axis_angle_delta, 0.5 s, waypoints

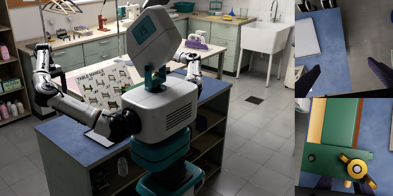R 486 -488 104, -16 17 -97, 99 0 -16, 36. L 538 257 289, 0 0 -100, 0 100 0, 128. Base. Camera -725 835 922, 64 -63 -44, -71 -71 -2

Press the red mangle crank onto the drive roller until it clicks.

right position: -0.2 -0.3 -0.1; rotation: 0.08 -1.00 0.01 9.2; gripper: 0.0
left position: 0.0 0.0 0.0
base: 0.0 0.0 0.0
